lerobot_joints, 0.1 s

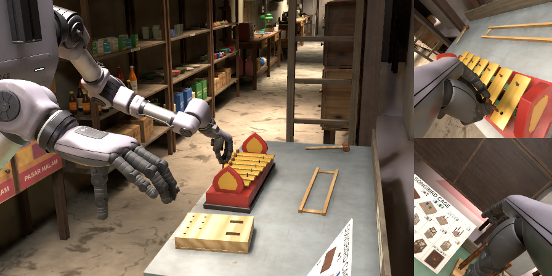R joints 11 27 132 23 -80 11, 522 -326 439, 36 1 -93, 92 14 36, 96, tips 15 -12 123, 26 105 124, 5 106 125, -16 106 122, -40 102 103. L joints -17 49 87 13 -57 76, 363 649 159, -1 -1 -100, -48 -87 1, 1, tips 15 -38 123, 22 -60 125, 5 -49 124, -12 -43 56, -28 -40 51. Torso joints 638. Base. Camera 834 -909 728, -31 91 -29, 95 31 -3
{"right_j1.pos": 10.8, "right_j2.pos": 27.2, "right_j3.pos": 131.7, "right_j4.pos": 23.3, "right_j5.pos": -80.4, "right_j6.pos": 11.0, "right_grip.pos": 100, "right_thumb_x.pos": 15.0, "right_thumb_y.pos": -12.1, "right_thumb_z.pos": 123.1, "right_index_x.pos": 25.9, "right_index_y.pos": 105.4, "right_index_z.pos": 124.4, "right_middle_x.pos": 5.0, "right_middle_y.pos": 106.3, "right_middle_z.pos": 125.3, "right_ring_x.pos": -16.1, "right_ring_y.pos": 106.2, "right_ring_z.pos": 121.7, "right_little_x.pos": -39.7, "right_little_y.pos": 102.0, "right_little_z.pos": 103.2, "left_j1.pos": -16.6, "left_j2.pos": 49.1, "left_j3.pos": 87.2, "left_j4.pos": 12.6, "left_j5.pos": -57.0, "left_j6.pos": 75.5, "left_grip.pos": 1, "left_thumb_x.pos": 15.4, "left_thumb_y.pos": -38.4, "left_thumb_z.pos": 123.2, "left_index_x.pos": 21.6, "left_index_y.pos": -60.2, "left_index_z.pos": 125.4, "left_middle_x.pos": 5.0, "left_middle_y.pos": -48.6, "left_middle_z.pos": 123.6, "left_ring_x.pos": -11.8, "left_ring_y.pos": -42.9, "left_ring_z.pos": 55.7, "left_little_x.pos": -27.7, "left_little_y.pos": -39.9, "left_little_z.pos": 51.3, "t1.pos": 637.6, "forward.pos": 0.0, "left.pos": 0.0, "turn_left.pos": 0.0}

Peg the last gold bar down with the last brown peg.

{"right_j1.pos": 10.8, "right_j2.pos": 27.2, "right_j3.pos": 131.7, "right_j4.pos": 23.4, "right_j5.pos": -80.3, "right_j6.pos": 11.1, "right_grip.pos": 100, "right_thumb_x.pos": 15.0, "right_thumb_y.pos": -12.0, "right_thumb_z.pos": 123.1, "right_index_x.pos": 25.9, "right_index_y.pos": 105.4, "right_index_z.pos": 124.4, "right_middle_x.pos": 5.0, "right_middle_y.pos": 106.3, "right_middle_z.pos": 125.3, "right_ring_x.pos": -16.1, "right_ring_y.pos": 106.2, "right_ring_z.pos": 121.8, "right_little_x.pos": -39.7, "right_little_y.pos": 102.0, "right_little_z.pos": 103.2, "left_j1.pos": -15.8, "left_j2.pos": 47.7, "left_j3.pos": 86.1, "left_j4.pos": 11.1, "left_j5.pos": -56.4, "left_j6.pos": 74.9, "left_grip.pos": 0, "left_thumb_x.pos": 17.4, "left_thumb_y.pos": -53.9, "left_thumb_z.pos": 117.0, "left_index_x.pos": 20.6, "left_index_y.pos": -44.1, "left_index_z.pos": 118.9, "left_middle_x.pos": 5.0, "left_middle_y.pos": -49.3, "left_middle_z.pos": 124.0, "left_ring_x.pos": -11.7, "left_ring_y.pos": -43.0, "left_ring_z.pos": 55.7, "left_little_x.pos": -27.5, "left_little_y.pos": -39.9, "left_little_z.pos": 51.3, "t1.pos": 637.6, "forward.pos": -0.1, "left.pos": 0.2, "turn_left.pos": 0.0}
